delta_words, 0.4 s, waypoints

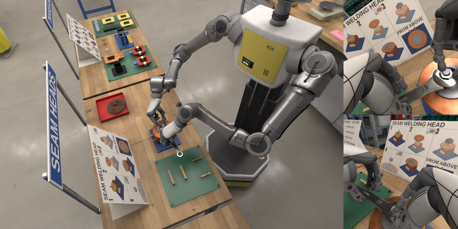R -122 984 682, 40 81 -42, -72 0 -69, 5, tips 16 34 134, 18 62 134, 7 47 71, -11 45 63. L -82 996 589, -3 100 7, 88 -1 48, 27, tips 14 -25 135, 24 -68 135, 6 -68 136, -11 -68 132. Base. Camera 1121, -5 80 60, 100 7 0

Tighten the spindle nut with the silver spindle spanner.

R right 2 down 5 near 1 cw 14 open 1t500502500i499504501m500500504r500499504 L left 28 up 1 near 8 cw 14 close 16t504478494i500500500m500500500r500500500 B500500500
